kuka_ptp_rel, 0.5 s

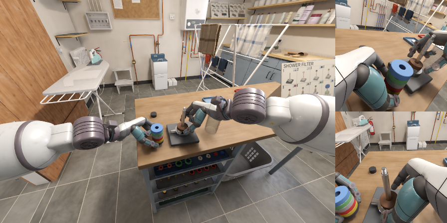R joints 104 67 -72 134 -121 51 -97, 623 -103 927, -3 58 -82, 100 4 0, 39, tips 21 17 153, 21 99 155, 8 54 93. L joints 106 64 -86 133 57 -29 85, 584 26 886, -17 -74 -65, -98 22 1, 24, tips 21 -27 153, 22 -88 154, 9 -55 79. Torso joints 322. Base. Camera 254 -5 1286, 79 -4 -61, -5 -100 0

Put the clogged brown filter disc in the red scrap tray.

R: PTP_REL {A1 -0.29, A2 -0.36, A3 -0.10, A4 -0.03, A5 -0.64, A6 0.06, A7 0.38}
R: GRIP(31.9)
R: SET_thumb({thumb_x 0.0, thumb_y 4.8, thumb_z 0.0})
R: SET_index({index_x 0.1, index_y -5.2, index_z 0.0})
L: PTP_REL {A1 0.01, A2 -0.01, A3 -0.02, A4 -0.04, A5 0.05, A6 0.03, A7 -0.05}
L: GRIP(8.4)
